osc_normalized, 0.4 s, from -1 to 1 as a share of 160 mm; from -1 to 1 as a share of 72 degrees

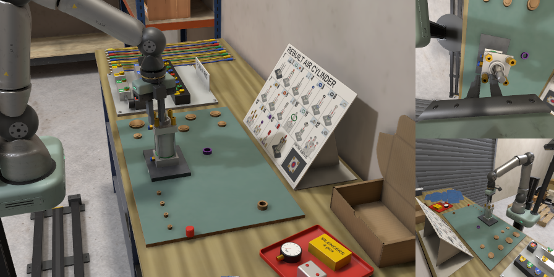R 423 -105 1045, 0 0 -100, 97 26 0, 20. Base. Camera 244 -1329 1667, 23 84 -49, 96 -26 -1

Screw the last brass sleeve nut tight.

[0.000, 0.000, 0.000, 0.000, 0.000, 0.004, 0.72, 0.000, 0.000, 0.000]
